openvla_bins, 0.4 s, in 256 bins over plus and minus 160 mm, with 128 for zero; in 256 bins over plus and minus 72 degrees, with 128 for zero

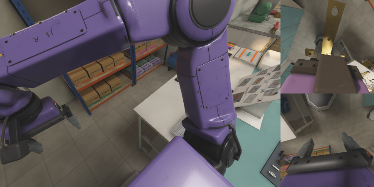R -236 120 320, 0 66 75, -77 48 -42, 94. L -546 128 266, 0 66 75, 33 -71 62, 34. Base. Head -40 49. Camera 600, 0 -66 -75

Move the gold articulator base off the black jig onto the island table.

134 122 139 128 131 131 244 128 128 128 128 128 128 69 128 128 128 128 128
